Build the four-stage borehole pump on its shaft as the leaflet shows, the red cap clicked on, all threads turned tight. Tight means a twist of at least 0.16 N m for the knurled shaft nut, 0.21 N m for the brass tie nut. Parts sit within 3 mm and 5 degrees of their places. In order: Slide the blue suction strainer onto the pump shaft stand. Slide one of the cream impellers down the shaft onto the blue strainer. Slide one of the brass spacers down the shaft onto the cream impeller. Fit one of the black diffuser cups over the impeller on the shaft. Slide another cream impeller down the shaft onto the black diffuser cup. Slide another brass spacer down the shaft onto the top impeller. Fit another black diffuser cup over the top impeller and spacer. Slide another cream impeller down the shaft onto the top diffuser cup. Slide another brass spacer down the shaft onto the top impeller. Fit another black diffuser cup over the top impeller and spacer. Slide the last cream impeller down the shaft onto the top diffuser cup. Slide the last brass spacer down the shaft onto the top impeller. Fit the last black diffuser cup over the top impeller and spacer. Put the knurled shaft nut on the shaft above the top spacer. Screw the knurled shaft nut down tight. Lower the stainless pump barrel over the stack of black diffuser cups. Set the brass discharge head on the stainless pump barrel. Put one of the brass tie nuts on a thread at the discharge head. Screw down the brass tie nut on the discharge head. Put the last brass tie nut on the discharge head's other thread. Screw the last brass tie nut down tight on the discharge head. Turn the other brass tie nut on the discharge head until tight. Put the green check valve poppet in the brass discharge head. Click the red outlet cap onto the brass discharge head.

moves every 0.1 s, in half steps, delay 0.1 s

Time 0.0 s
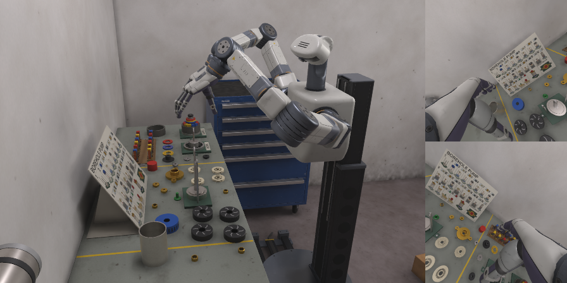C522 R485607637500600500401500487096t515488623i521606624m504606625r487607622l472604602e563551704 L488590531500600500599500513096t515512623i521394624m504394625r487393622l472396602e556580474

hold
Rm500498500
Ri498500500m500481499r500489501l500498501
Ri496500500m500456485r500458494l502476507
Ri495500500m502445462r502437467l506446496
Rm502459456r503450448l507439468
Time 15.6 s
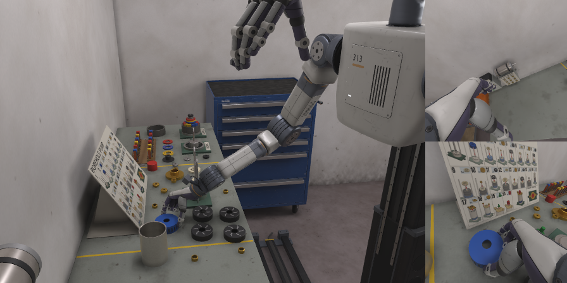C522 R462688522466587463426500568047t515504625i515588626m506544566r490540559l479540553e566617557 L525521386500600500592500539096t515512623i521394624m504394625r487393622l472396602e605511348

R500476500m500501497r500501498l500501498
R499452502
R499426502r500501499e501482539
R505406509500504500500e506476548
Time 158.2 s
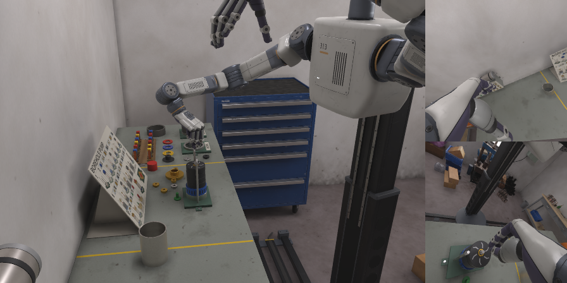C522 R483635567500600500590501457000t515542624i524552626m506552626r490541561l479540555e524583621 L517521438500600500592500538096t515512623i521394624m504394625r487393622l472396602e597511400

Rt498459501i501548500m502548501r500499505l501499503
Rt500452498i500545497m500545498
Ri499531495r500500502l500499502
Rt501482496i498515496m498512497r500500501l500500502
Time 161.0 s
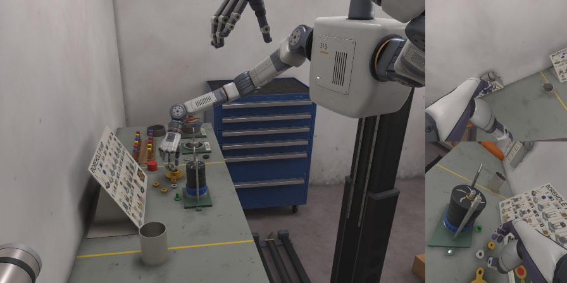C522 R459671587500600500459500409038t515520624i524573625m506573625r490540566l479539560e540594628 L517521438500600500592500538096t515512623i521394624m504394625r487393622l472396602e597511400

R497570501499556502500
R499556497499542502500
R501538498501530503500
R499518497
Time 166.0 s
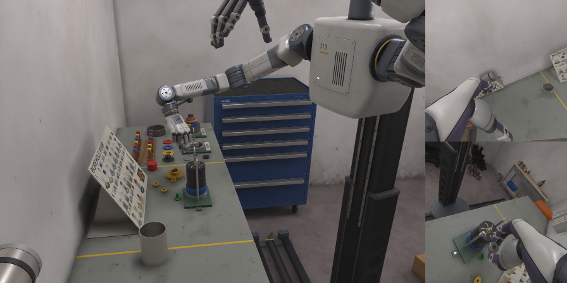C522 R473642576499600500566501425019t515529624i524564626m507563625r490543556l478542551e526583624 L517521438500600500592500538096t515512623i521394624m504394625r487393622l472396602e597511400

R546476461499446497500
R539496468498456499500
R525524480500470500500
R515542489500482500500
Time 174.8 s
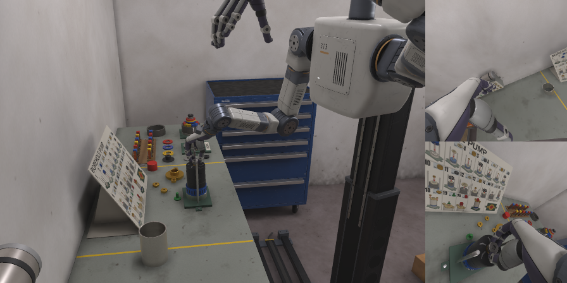C522 R484651567499600499422500562020t513529624i524564626m506563625r490542556l478541551e572624595 L518521438500600500592500538096t515512623i521394624m504394625r487393622l472396602e597511400

R498500499t501497500i500505500m500505500
Rt502495500i500506500m500507500r500499502l500499501
Ri500505500m500506501r500499504l500499503
Rr500500507l501497504
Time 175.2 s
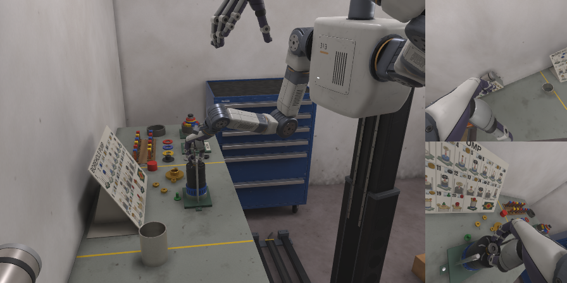C522 R483651567500600500422500563030t514523625i524569625m506568624r490540557l478541552e571624595 L517521438500600500592500538096t515512623i521394624m504394625r487393622l472396602e597511400

Rr500500506l501499505
Rm501501500
R500500500500486500500r500500502l500500502
R500500500500462500500r500500502l500500502
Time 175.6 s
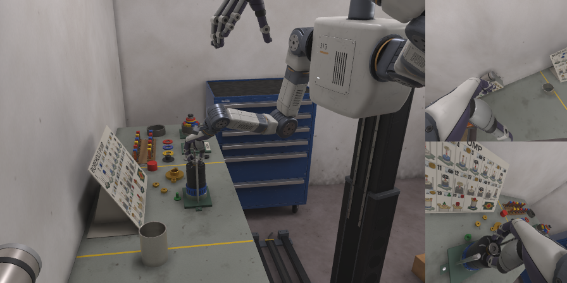C522 R483651567500600500422500562034t515522625i524571625m506571625r490540564l479539557e571624596 L517521438500600500592500538096t515512623i521394624m504394625r487393622l472396602e597511400

R499500502500432500500e508476590
R499500502500404500500t500501500l500500502
R501500503500386500500
R502500501498380499500
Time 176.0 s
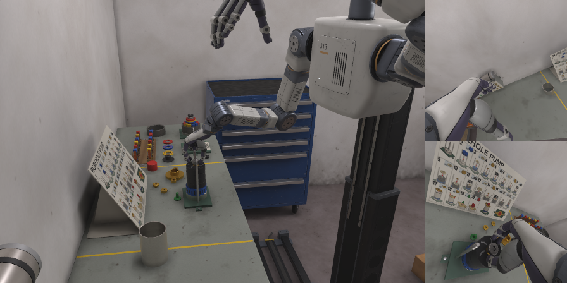C522 R483651567500600501401500515034t515522625i524571625m507571625r490540566l478539559e572616617 L517521438500600500592500538096t515512623i521394624m504394625r487393622l472396602e597511400

R500498500498382499500
R499500497498384499500
R498498499498392499500
R497498501498400499500
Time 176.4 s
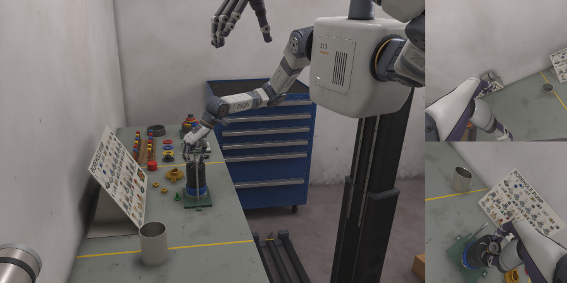C522 R484651567500600501421501438034t515523625i524571625m507571625r490540566l478539559e560595639 L517521438500600500592500538096t515512623i521394624m504394625r487393622l472396602e597511400

R497498503498406499500
R497500503496406498500
R497498501496400498500
R498498499498394499500t500505500i500495500m500495500
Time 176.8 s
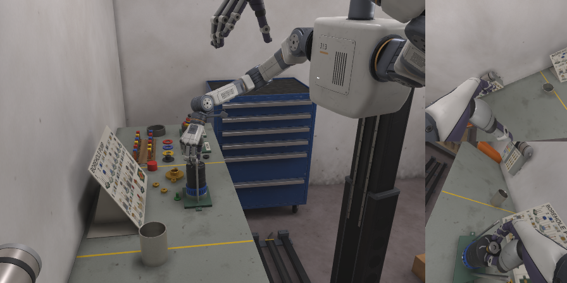C522 R483651567500600501477501403034t515523625i524571625m507571625r490540566l478539559e547587639 L517521438500600500592500538096t515512623i521394624m504394625r487393622l472396602e597511400

R499498497498386499500
R499498497498390499500t500505500i500495500m500495500
R501498498498408499500t500505500i500497500m500495500
R503500499502436501500t500505500i500499500m500501500
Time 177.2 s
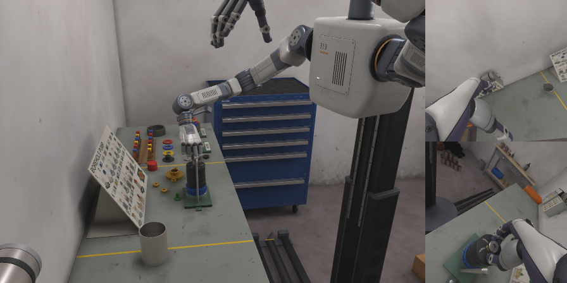C522 R483651567500600499549499413023t515528625i524567626m506565625r490540566l478539559e535590627 L517521438500600500592500538096t515512623i521394624m504394625r487393622l472396602e597511400

Rt500501500i500498500m500499500
R502500501503504499500t500505498i500496499m500497498l501500499
R502500501500534500500t500509497i499494498m500495498r500500497l501500497
R499500502500564500500t500508498i499497499m500496499
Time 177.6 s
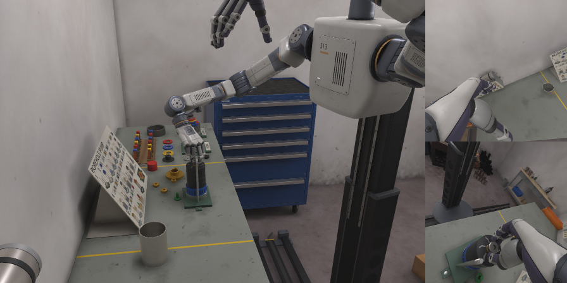C522 R483651567500600500561500421021t515529624i524565625m507564625r490540566l479539559e534590626 L517521438500600500592500538096t515512623i521394624m504394625r487393622l472396602e597511400

R499500502500594500500t501508498i499497499r500500497l501500497
R499500502500610500500m499495499r500500497l501500498
R500500500499612502500i500496499l500500498
R500500500500608500500t501509498i500495499m499494498r500500497l500500498e565490548
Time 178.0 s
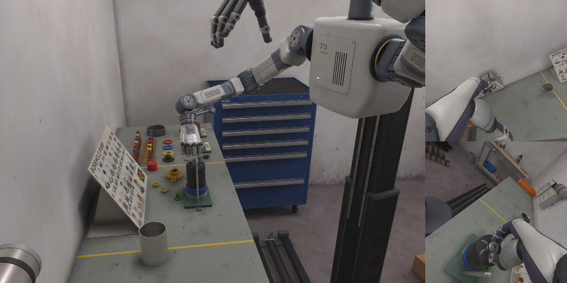C522 R483651567500600500502500400020t515530624i523565625m506565626r490540561l479539555e546588638 L518521438500600500592500538096t515512623i521394624m504394625r487393622l472396602e597511400

R500500496499606502500t502510498r500500497l500500498e577532517
R499500497500604500500t502511497i499495499m500493497l500501498e589570484
R501500498500610500500m500495498r500501498l500501498e591590457
R498500499500614500500
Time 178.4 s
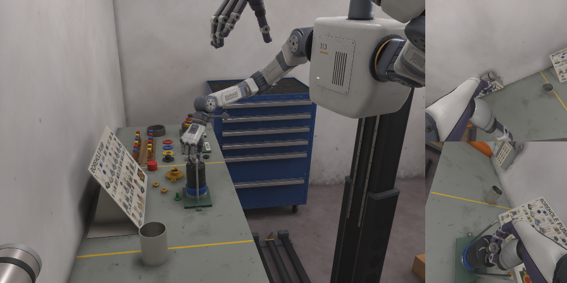C522 R483651567501600500435500424019t515529624i524563625m506563625r490540558l479540553e562598637 L517521439500600500592500538096t515512623i521394624m504394625r487393622l472396602e597511400

R498500499501618503500l500501499
R498500499502620501500r499501499
R496500498502622501500
R496500498501622498500
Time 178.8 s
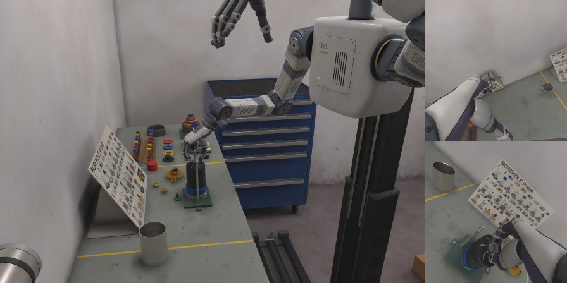C522 R484651567500600499400500495019t515529624i524564625m506564625r490541557l478541552e575618614 L518521438500600500592500538096t515512623i521394624m504394625r487393622l472396602e597511400

R496500498503606499500r500502499l500501499
R498500499503586499500t501511497i499497499r500501499e481526395
R498500499503552499500t501505499i500499500m500498499
Rt501500500i500501500m500501500r500499501l500499501
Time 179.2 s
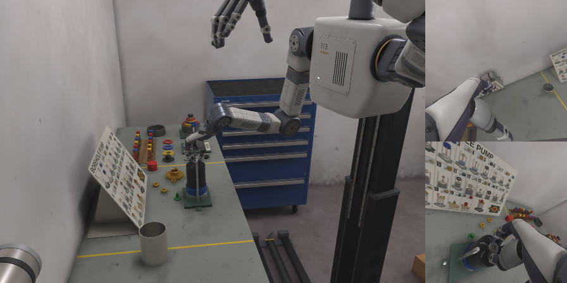C522 R483651567499600499420500559020t515528624i524563625m506563625r490542556l478542551e574624593 L518521438500600500592500538096t515512623i521394624m504394625r487393622l472396602e597511400

Rt501498500i500503500m500503500r500499501
Rt501497500i500505500m500505500
Rt500495499i500507500m500507500r500499502l500500501
Rr500499504l501500503
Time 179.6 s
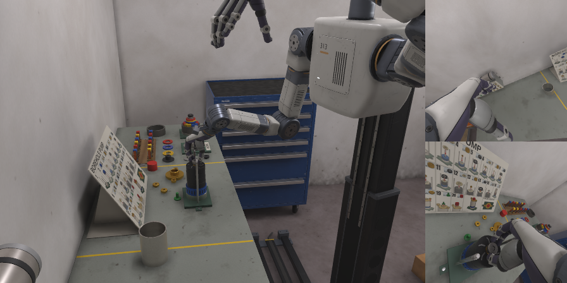C522 R483651568500600500422500563027t515524625i524567625m506567625r490541557l478541552e573624592 L518521438500600500592500538096t515512623i521394624m504394625r487393622l472396602e597511400

Rt500498500l501499503
Rr500500506l501498505
hold
R500500500500482500500t500501500l500499504e501494529
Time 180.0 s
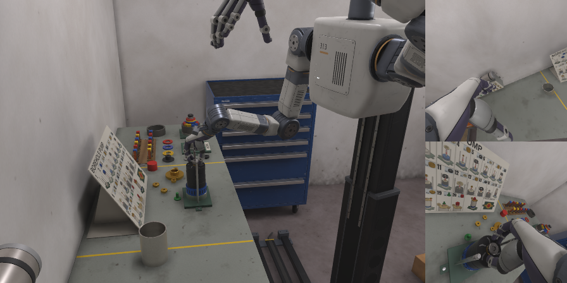C522 R483651567500600500422500563034t515522624i524571625m506571625r490540563l479539556e573624592 L517521438500600500592500538096t515512623i521394624m504394625r487393622l472396602e597511400

R500500500500456500500r500500502
R499500502500422500500
R499500502498398499500
R499498502498382499500e488432651
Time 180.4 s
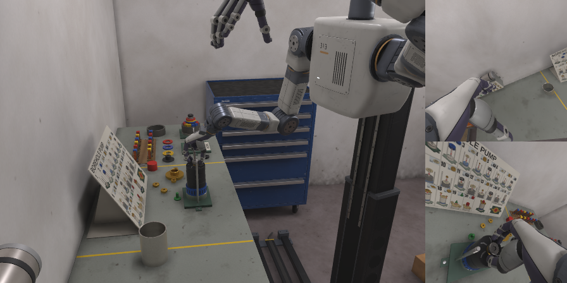C522 R483651567500600501405500530034t515522624i524571625m506571625r490540566l478539559e574620609 L517521438500600500592500538096t515512623i521394624m504394625r487393622l472396602e597511400

R500498500497378501500
R500500500497382501500
R500500500498386499500
R500498500498392499500
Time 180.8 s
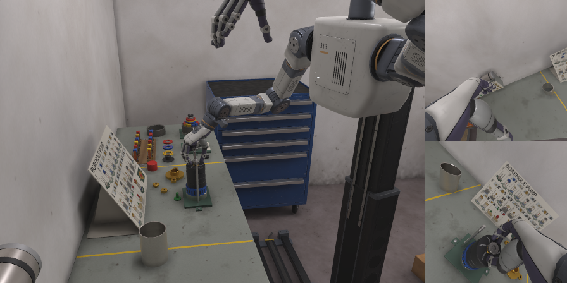C522 R483651567500600501413500450034t515522624i524571625m506571625r490540566l478539559e564600636 L517521439500600500592500538096t515512623i521394624m504394625r487393622l472396602e597511400

R497498501498398499500
R497498503498400499500
R497498501498400499500
R498498499498396499500t500502500i500498500m500498500
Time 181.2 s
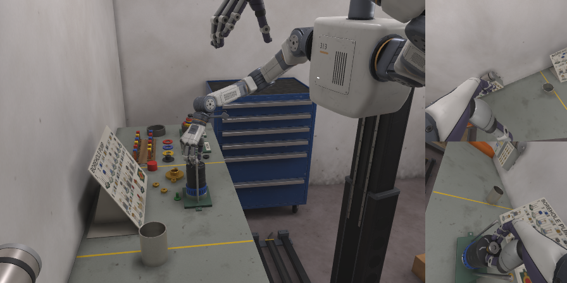C522 R483651567500600501467501406034t515522624i524571625m506571625r490540566l478539559e549588640 L517521438500600500592500538096t515512623i521394624m504394625r487393622l472396602e597511400

R499500497498390499500t500505500i500496500m500496500
R498500499498384499500i500496500m500496500
R500498500498394499500t500504500i500496500m500496500
R503498497501412498500t500504500i500501500m501501500
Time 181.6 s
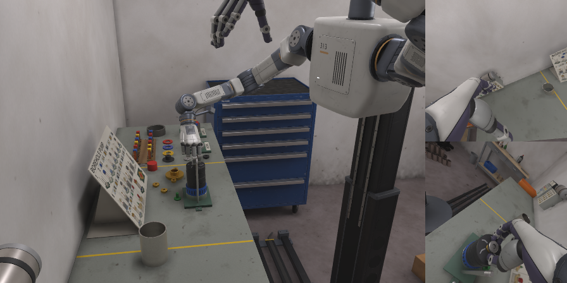C522 R483651568500600500542500409025t515527624i524568625m506566625r490540566l478539559e536591628 L517521438500600500592500538096t515512623i521394624m504394625r487393622l472396602e597511400

R503498499503448499500t500504500i500501500
Rt500504500
R500500500500514500500t500501500i500499500m500499500
R500502500500542500500t500505498i499497499m500497499r500500499l501501499
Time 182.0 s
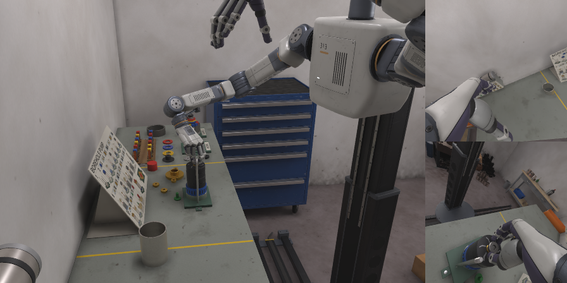C522 R483651567500600500567500426023t515529625i524568625m506567625r490540566l478539559e532591624 L517521438500600500592500538096t515512623i521394624m504394625r487393622l472396602e597511400

R500502500500576500500t500509497i499495499m500495499r500500497l501501497
R502500501500602500500t501510497i499495499
R502500501500614500500r500500497l501500497
R503500499500614500500t503509498i500495499m499496499r500500497l500500498
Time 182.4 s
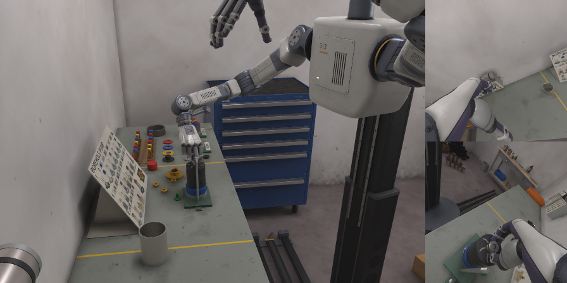C522 R483651567500600500518500402019t514531624i523566625m507564625r490540563l479540557e544590635 L517521438500600500592500538096t515512623i521394624m504394625r487393622l472396602e597511400

R502498496499610502500l500500498e581516535
R502498494499608502500r500500497l500500498e602568494
R502500496499610502500t504511497l500501498e607596462
R501500498499614502500t504511497m500498499r500501497l500501498e596598435
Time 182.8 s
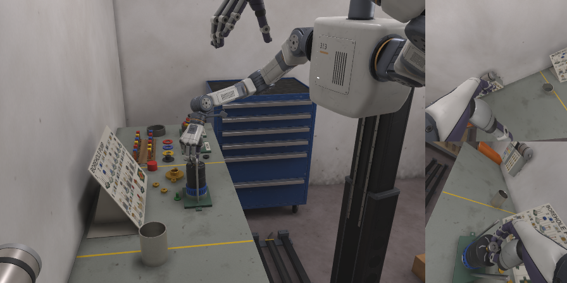C522 R483651567501600500445500416019t513530624i524565625m506563625r490540560l479540554e562599636 L517521439500600500592500538096t515512623i521394624m504394625r487393622l472396602e597511400

R499500497501616503500l500501498
R499500497502620501500
R497500497502622501500r500501499l500501499
R496500498502624501500
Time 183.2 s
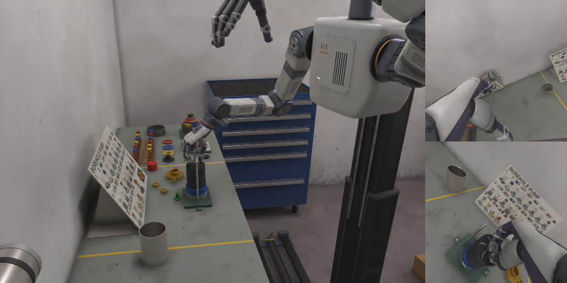C522 R484651568501600500402500481018t514531624i524565625m506563625r490541557l478541552e576618615 L518521438500600500592500538096t515512623i521394624m504394625r487393622l472396602e597511400

R497500497502620501500l500501499e504552348
R497498497502602501500r499501499e476524400
R494498498502574501500t503508498i499498499e465508442
R494500500502540501500t501502500i500499500m500499500r500500501
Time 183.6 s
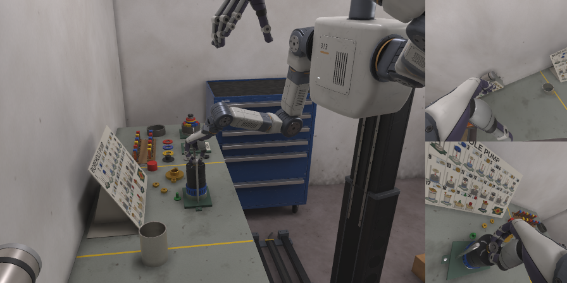C522 R484651567500600499416500554019t514530624i524565625m506563624r490542556l478542551e574624594 L518521438500600500592500538096t515512623i521394624m504394625r487393622l472396602e597511400

Rt501499500i500501500m500501500r501499501l500500501
Rt501497500i500504500m500504500
Rt501495500i500506500m500506500l500499501
R498500499t502495500m500506501r500499503l501498503
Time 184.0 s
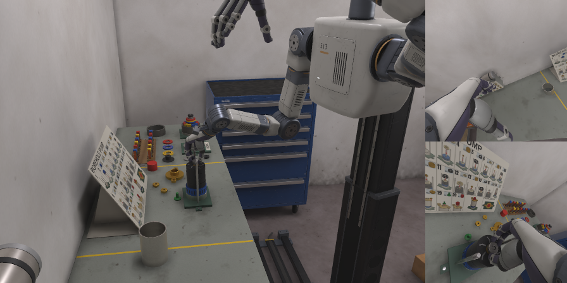C522 R483651567500600500422500563025t513526624i524567625m506565624r491541557l478542552e573625592 L518521438500600500592500538096t515512623i521394624m504394625r487393622l472396602e597511400

Rt502496500i500503501m500505501r499499506l501498505
Rt501498500
R500500500500484500500l500500503
R500500500500458500500r500500502l500500502
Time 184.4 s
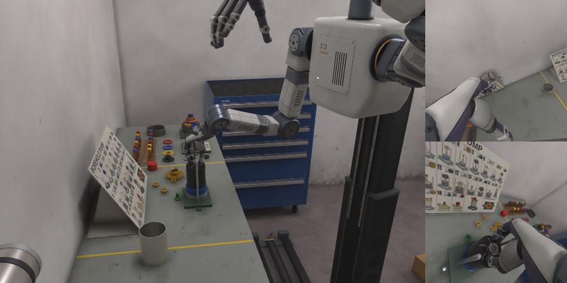C522 R483651567500600500422500562034t515522624i524571626m506571625r490540563l479540556e573624593 L517521438500600500592500538096t515512623i521394624m504394625r487393622l472396602e597511400

R502500501500426500500r500500502e511476595
R499500502500400500500r500500502l500500502
R499500502500384500500r500500502
R499500502498378499500
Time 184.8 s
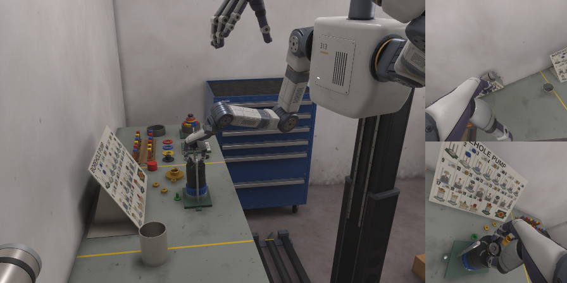C522 R483651567500600501401500512034t515522624i524571626m506571625r490540565l478540559e573617616 L517521438500600500592500538096t515512623i521394624m504394625r487393622l472396602e597511400

R502498501498380499500l501499501
R500498500498384499500
R500498500498390499500
R497498501496398498500
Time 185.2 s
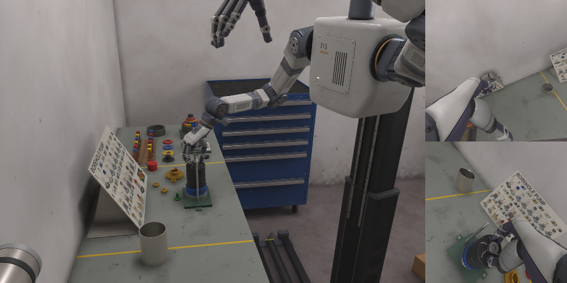C522 R484651567500600501424501435034t515522624i524571626m506571625r490540566l479539560e560596639 L517521438500600500592500538096t515512623i521394624m504394625r487393622l472396602e597511400

R497498501496400498500
R497498503498398499500
R497500501498394499500t500502500i500497500m500498500
R498500499498386499500t500505500i500494500m500495500
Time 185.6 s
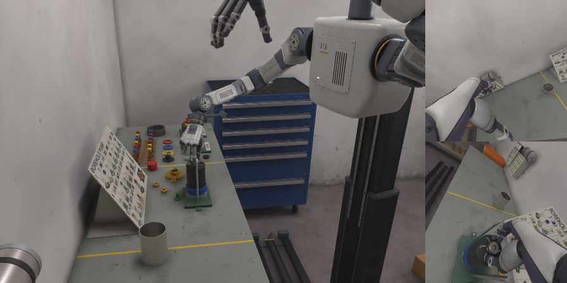C522 R483651568500600501485501401034t515522624i524571626m506571625r490540566l479539560e547589637 L517521438500600500592500538096t515512623i521394624m504394625r487393622l472396602e597511400

R499500497498382499500i500494500
R499498497498392499500t500504500i500494500m500495500
R503498497500412500500t500504500i500498499m501500500
R502498501502446501500t500504500
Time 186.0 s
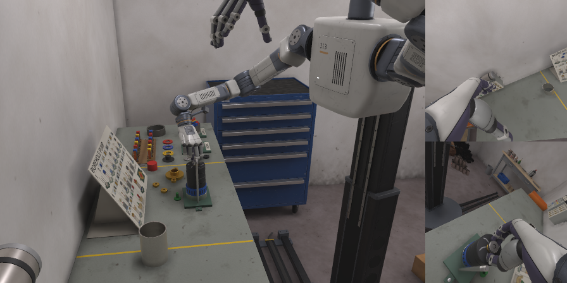C522 R483651567500600499557499418024t515527624i524566626m506565625r490540566l479539560e533591625 L517521438500600500592500538096t515512623i521394624m504394625r487393622l472396602e597511400

Rt500501500
R500500500501514498500t500503499i499496499m500498499r500500499l500500499
R500500500500544500500t501507498i499493499m500495499r500500497l500500498
R500500500500576500500t501511497i499493499m500494498l501500497
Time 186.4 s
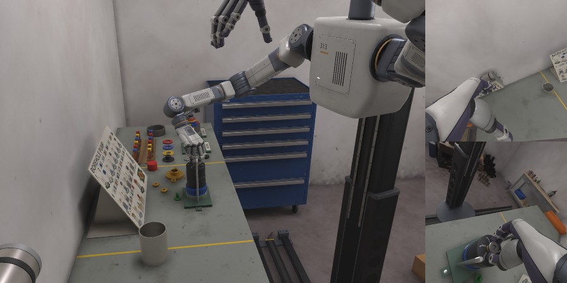C522 R483651567500600500564500423022t515528624i524565625m506565625r490540566l479539559e534591625 L517521438500600500592500538096t515512623i521394624m504394625r487393622l472396602e597511400

R499500502500602500500r500500497
R499500502500616500500r500500497l501501497
R498500499500616500500i499494499r500500497
R498500499500610500500m499494498r500500497l500500498e567494547
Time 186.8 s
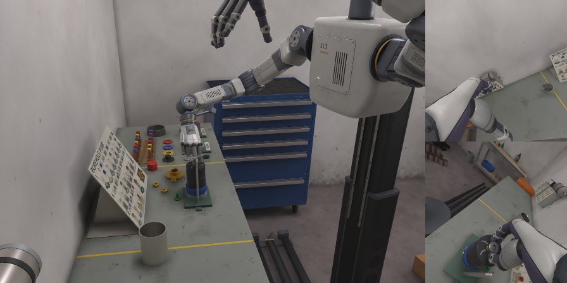C522 R483651567500600500499500400019t515529624i524564625m507564625r490540562l479540556e547589638 L518521438500600500592500538096t515512623i521394624m504394625r487393622l472396602e597511400

R498500499499602502500r500500497l500500498
R498500499499598502500e562528508
R498502499500598500500r500501498l500501498
R498502499500604500500e572590445
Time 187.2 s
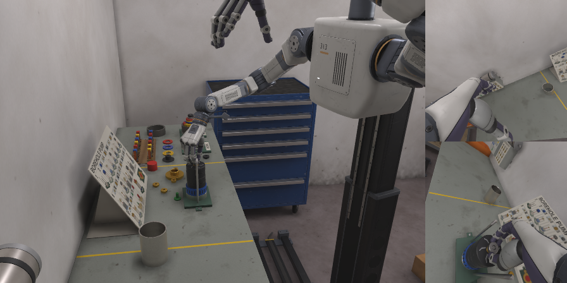C522 R483651567500600500435500424019t515529624i524563626m506563625r490540559l479540553e560594640 L518521438500600500592500538096t515512623i521394624m504394625r487393622l472396602e597511400

R498502499502612501500
R497502501502618501500t502511497m500496498r500501499l500501499
R497502501503624499500
R497502501503624499500
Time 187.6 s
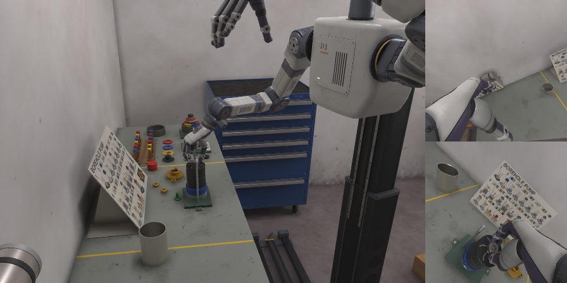C522 R483651567500600499400500491019t515528624i524562626m506563625r490541557l478541552e572615619 L518521438500600500592500538096t515512623i521394624m504394625r487393622l472396602e597511400

R498500499503612499500m500497499r499501499l500501499
R498500499503590499500
R498500499501558498500t501505499i500498500m500499500
Rt501500500i500501500m500500499r501499501l500499501
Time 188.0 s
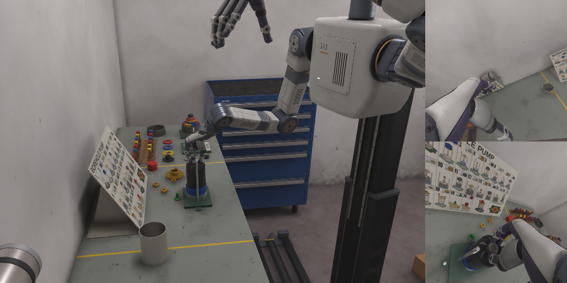C522 R483651567499600499419500558020t515528624i524562625m506563625r490542556l478542551e572624596 L517521438500600500592500538096t515512623i521394624m504394625r487393622l472396602e597511400

Rt501498500i500503500m500502500
Rt501496500i500505500m500504500
Rt500495500i500509500m500507501r500500502l500500501
Rt500495500i500507500r500498503l500500502
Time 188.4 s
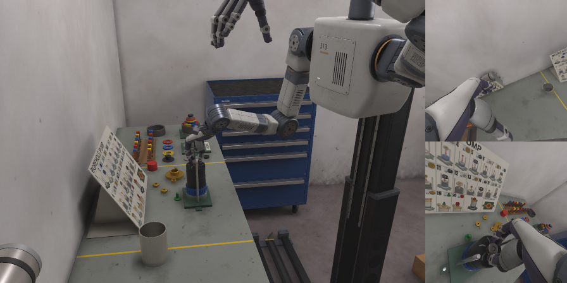C522 R483651567500600499422500563027t515524624i524566626m506566625r491541557l478541552e572624595 L517521438500600500592500538096t515512623i521394624m504394625r487393622l472396602e597511400

Rt500499500r499499505l501497504
Rl501498504
Rm500501500l500500502
R502500501500484500500r500500502l500500502
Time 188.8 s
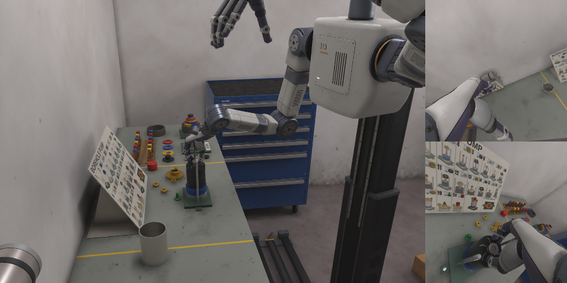C522 R483651567500600500422500563034t515522624i524572626m506571625r490540562l478539556e571624594 L517521438500600500592500538096t515512623i521394624m504394625r487393622l472396602e597511400

R500500500500458500500r500500502e507486557
R500502500500426500500r500500502l501500502
R499500502500400500500r500500502l501500502
R501500503500384500500r500501502e489430647
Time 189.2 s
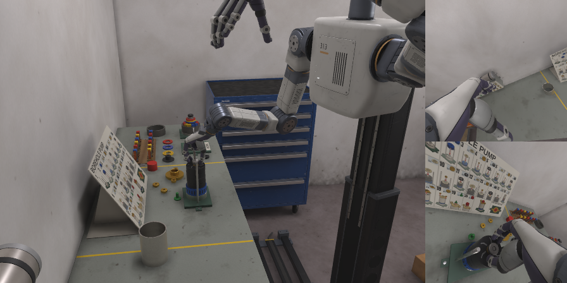C522 R483652567500600500405500532034t515522624i524572626m506571625r490540565l479539558e573619611 L517521438500600500592500538096t515512623i521394624m504394625r487393622l472396602e597511400

R500498500499378502500
R500500500498380499500
R500500500498386499500
R497498501498394499500
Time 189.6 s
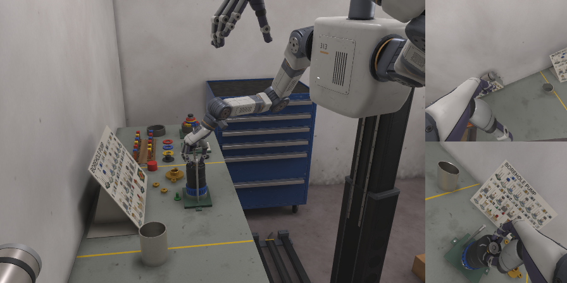C522 R483652567500600501413501451034t515522624i524572626m506571625r490540566l479539559e563599637 L518521439500600500592500538096t515512623i521394624m504394625r487393622l472396602e597511400

R497498501496402500500
R497498501496408498500
R497498501498406499500
R498498499498400499500
